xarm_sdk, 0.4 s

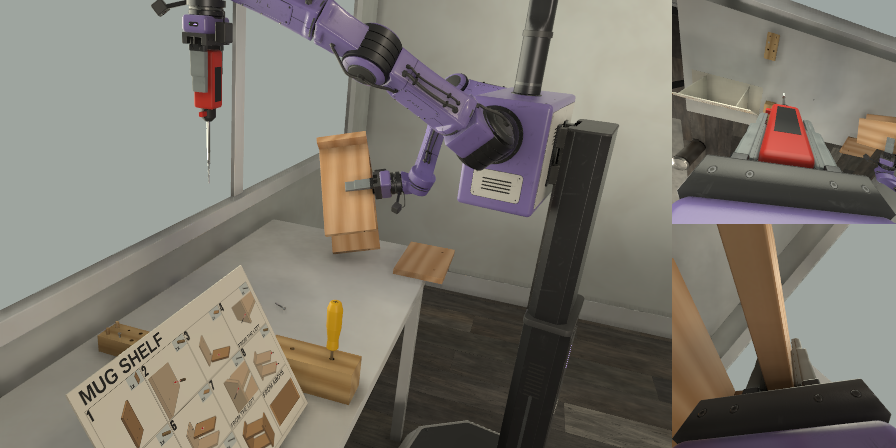R 517 -43 998, 87 44 -21, -22 74 63, 23. L 533 550 1331, -1 0 -100, 25 -97 0, 46. Base. Camera -218 1367 1458, 45 -82 -34, -86 -50 7
right.set_servo_cartesian([517.0, -43.2, 998.3, 108.4, 48.1, 130.8])
right.set_gripper_position(205)
left.set_servo_cartesian([533.2, 550.0, 1330.8, -179.9, 0.4, 14.8])
left.set_gripper_position(416)
base.move(0.0, 0.0, 0.0)

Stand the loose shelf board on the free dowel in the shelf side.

right.set_servo_cartesian([492.4, -23.1, 956.2, 108.3, 69.6, 134.9])
right.set_gripper_position(2)
left.set_servo_cartesian([530.5, 550.0, 1332.6, -180.0, 0.2, 14.8])
left.set_gripper_position(326)
